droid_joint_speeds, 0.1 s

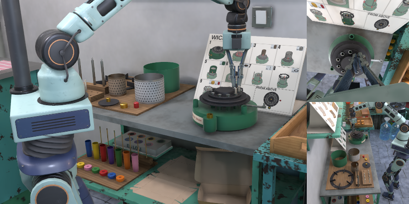R joints -8 51 -1 65 0 64 -52, 654 88 1004, 1 0 -100, 87 -49 1, 5. Torso joints 427. Base. Camera -43 -1182 1408, 27 91 -31, 95 -30 -5

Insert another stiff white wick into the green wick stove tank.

[-0.01, -0.02, 0.00, -0.03, -0.02, 0.06, -0.01, 0.88, 0.000, 0.000, 0.000, 0.00]
